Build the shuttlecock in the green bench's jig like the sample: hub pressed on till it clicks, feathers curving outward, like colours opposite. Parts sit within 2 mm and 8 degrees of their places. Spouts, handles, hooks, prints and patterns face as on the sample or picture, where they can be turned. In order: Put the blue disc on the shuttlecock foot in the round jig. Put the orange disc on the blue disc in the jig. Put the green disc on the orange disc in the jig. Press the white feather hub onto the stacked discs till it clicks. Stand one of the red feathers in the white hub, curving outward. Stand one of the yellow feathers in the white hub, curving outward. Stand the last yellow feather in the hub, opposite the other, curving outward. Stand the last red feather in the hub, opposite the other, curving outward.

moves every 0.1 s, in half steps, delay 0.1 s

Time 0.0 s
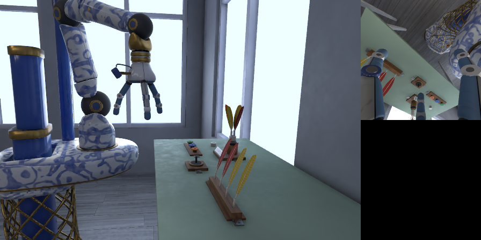C509 R471527428500600500464500593142t500418647i571541647m429541647e401444466

hold
R504504512t500506500i495497500m505497500
R511510531500502500500t500512500i490494500m510494500
R523518555500504500500t500511500i490494500m510494500
R533524576500504500500t500509499i491495499m509495499
R539528589500506500500t500506500i491495500m509495500
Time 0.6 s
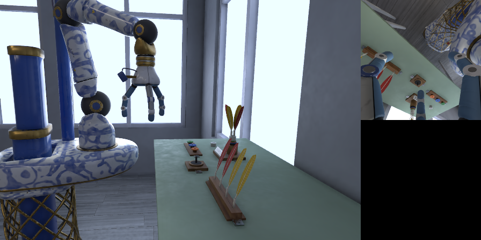C509 R474530437500600500466500594123t500430647i560535647m440535647e401444466

R540530593502506500500t500505500i490495500m510495500
R540530593502506498500t500506500i490494500m510494500
R540530593502506498500t500507500i490494500m510494500
R538528593502504500500t500508500i490494500m510494500
R540528593502504500500t500508500i490494500m510494500
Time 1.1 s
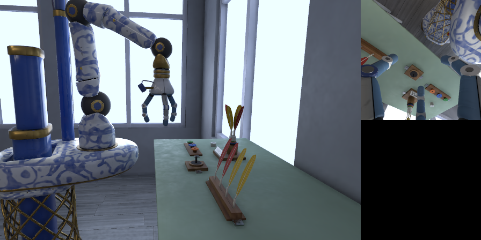C509 R486539465499600500472500596091t500441647i544526647m456526647e412442471

R540530593502506498500t500508500i490494500m510494500
R540530593502506498500t500508500i496497500m504497500
R540528595502506500500t500508500i496498500m504498500
R540528595502506500500t500511500
R540528595502506498500t500504500i493496499m507496499
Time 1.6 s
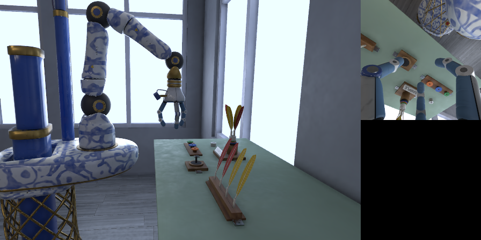C509 R495546488499600499477500597071t500453647i536521647m464521647e424442479

R540528593504506497500t500515497i478488493m522488493
R542528592504504497500t500503500i500500499m500500499
R542528592502504500500i506503501m494503501
R540530595502506500500i511506503m489506503
R540530595502506498500t500499500
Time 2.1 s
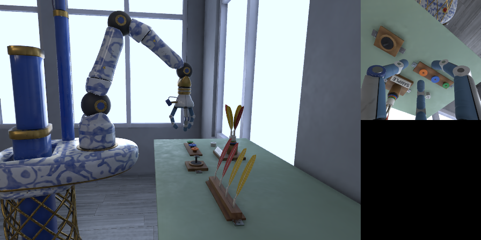C509 R506554514499600500482500598058t500461647i531518646m469518646e439446493

R542530592502506498500
R542530592502506498500
R539532591502506498500
R536536585
R529536564502504500500e530540550
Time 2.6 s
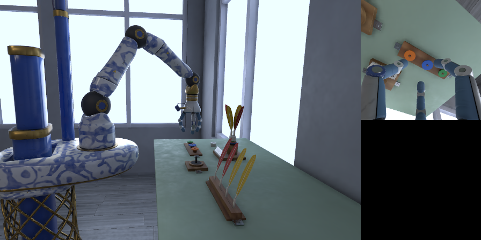C509 R516564539499600500487500599062t500461646i534519647m466519647e453455509

R519532540
R509520519
R505508505
hold
hold
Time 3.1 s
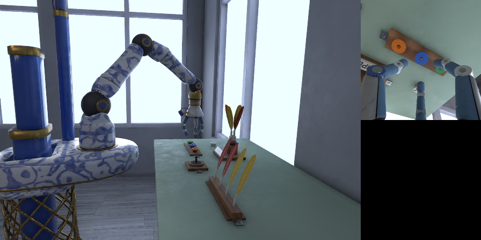C509 R519570547499600500489500599062t500461646i534519647m466519647e458462517

R500502498
R496514499t500505500i496498500m504498500
R492530499
R492538499t500505500i496498500m504498500
R494538499t500505500i496498500m504498500
R496536501t500504500i496498500m504498500
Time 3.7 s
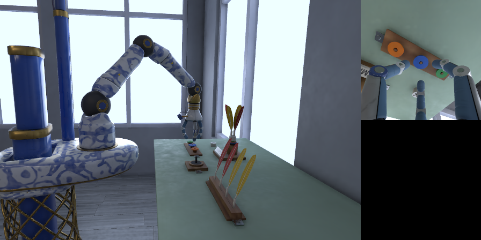C509 R518575546500600500489500599054t500466646i530518646m470518647e459464518

R498530500t500504500i496497500m504498500
R500518500t500504500i496497500m504497500
Rt500504500i496498500m504497500
Rt500504500i496498500m504497500
Rt500504500i496498500m504498500
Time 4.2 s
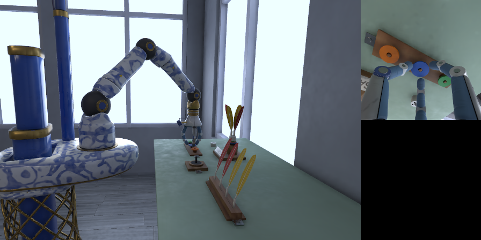C509 R518582546500600500489500599039t500473646i524514646m476514647e461466519

Rt500504500i496498500m504498500
Rt500499500i496498500m504498500
Rt500501499i499499499m501499499
Rt500506498i494496497m506496497
Rt500507498m507496497
Ri494497498
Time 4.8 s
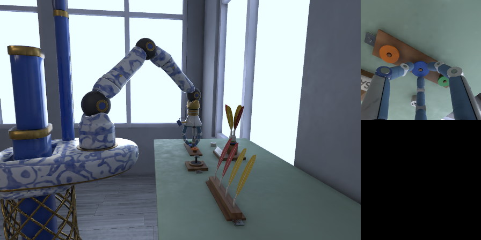C509 R518582546500600500489500599029t500477646i519511645m481511645e461466519

Rt500503499i494497498m506497498
Rt500504498i493497497m507497497
Ri492496497m508496497
Rt500505498i491495496m509495496
Rt500506498i490495496m510495496
Rt500507497i489494495m511494495
R500498500
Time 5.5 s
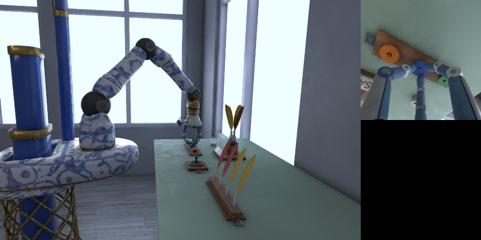C509 R518582546500600500489500599026t500479645i519510645m482510645e461466519

R500482498
R501464494
R500458474
R500462451
R500472425
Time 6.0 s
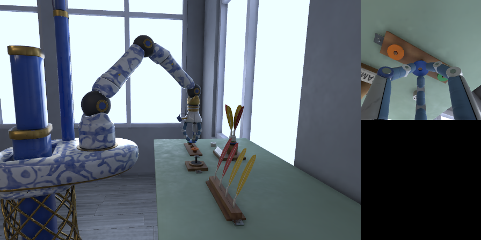C509 R518574542500600500489500599026t500479645i519510646m482510645e458461514

R500482403500500500500
R501488394
R501492394
R501492394e495484460
R501492394500500500500e496486462
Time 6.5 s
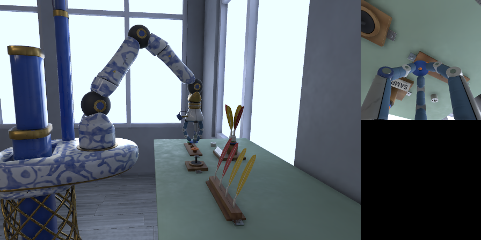C509 R518570516500600501489499599026t500479645i519510646m482510645e456455501

R501494396
R501496396
R500500403
R502504413
R500514439
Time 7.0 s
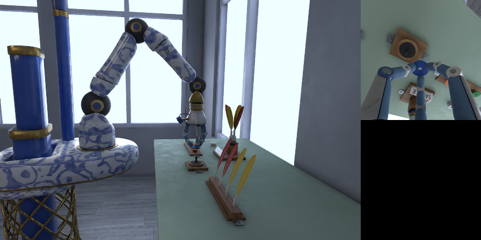C509 R518569490500600502489498599026t500479645i519510646m482510645e457453492

R501522467
R500516490
hold
R500500500
hold
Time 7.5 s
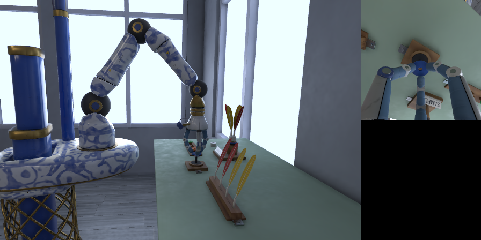C509 R518573481500600501489499599026t500479645i519510646m482510645e460454489

hold
R500506500
R500514500
R500516500
R500514500
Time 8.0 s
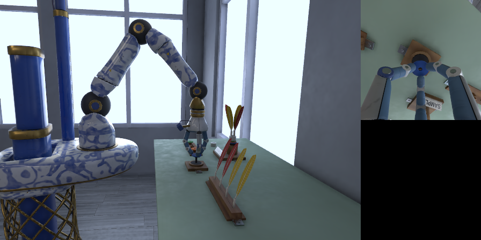C509 R519575481500600501489499599026t500479645i519510646m482510645e461455489

R500518500
R500520500
R500522500
R498520500
R500514500
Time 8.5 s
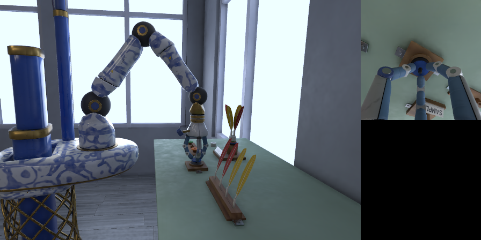C509 R518580481500600501489499599026t500479645i519510646m482510645e464457489

R500508500
hold
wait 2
Rt500505498i490496496m508495496
Rt500497500i499501499m499501499
Rt500487501i510507501m489507501
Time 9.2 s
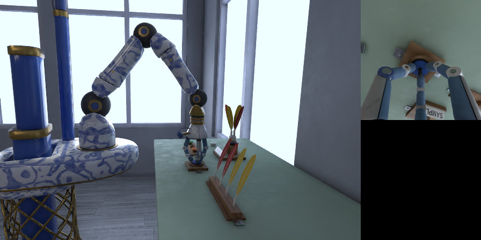C509 R518582481500600501489499599026t500479645i519510646m482510645e465457489

Rt500484501i514509501m485509501
Rt500487501
hold
hold
hold
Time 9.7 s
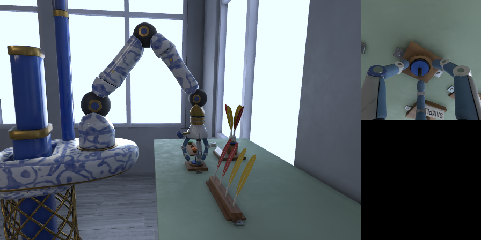C509 R518582481500600501489499599059t500462646i532518646m468519646e465457489

R500490500
R498474502
R496460513
R495454529
R493460554500502500500
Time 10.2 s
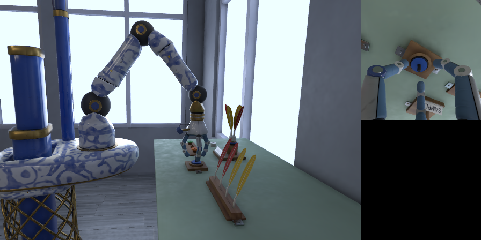C509 R518575483500600501489499599060t500462646i533519646m467519646e460454490

R492476576e475492534
R495490592
R500500599
R506502598
R510502598
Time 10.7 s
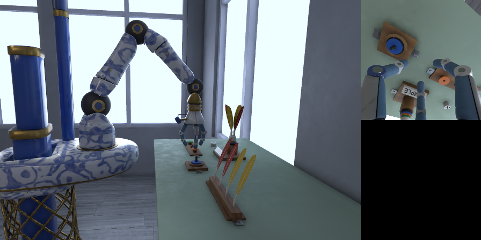C509 R517571506500600500490500599060t500462646i533519646m467519646e456454500

R513504593
R512508583
R508514562500498500500
R506520536
R502518514
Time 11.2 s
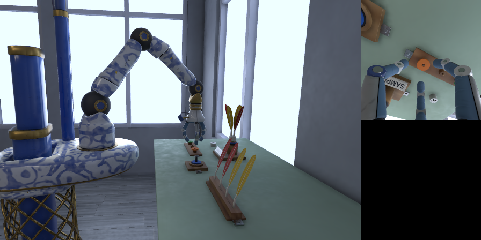C509 R519574528500600500489500599060t500462646i533519646m467519646e460459509

R501510504
R500502500
hold
hold
R500512500t500504500i496498500m504498500
R500524500
